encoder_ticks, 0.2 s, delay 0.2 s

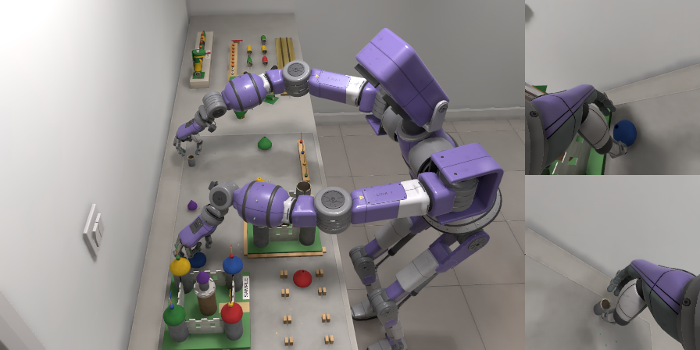R joints 122 44 -110 52 -95 44 -150, 705 -401 911, 0 0 -100, 97 -26 0, 35, tips 15 22 124, 24 72 126, 6 72 125, -10 40 66. L joints 112 0 -87 34 53 -64 58, 741 38 906, 0 0 -100, -96 -26 0, 64, tips 16 -7 124, 24 -86 125, 6 -86 125, -10 -40 66. Torso joints 396. Base. Camera 715 859 1976, -15 -70 -69, -97 23 -2
3438,2551,799,2639,967,2547,342,35,15,22,124,24,72,126,6,72,125,-10,40,66,3326,2048,1060,2439,2650,1323,2708,64,16,-7,124,24,-86,125,6,-86,125,-10,-40,66,396,0,0,2048

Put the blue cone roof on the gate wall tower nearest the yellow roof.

3438,2551,799,2639,967,2547,343,35,15,22,124,24,72,126,6,72,125,-10,40,66,3285,2027,1057,2395,2628,1368,2711,59,15,-10,124,24,-83,125,6,-83,125,-10,-40,66,396,0,0,2048
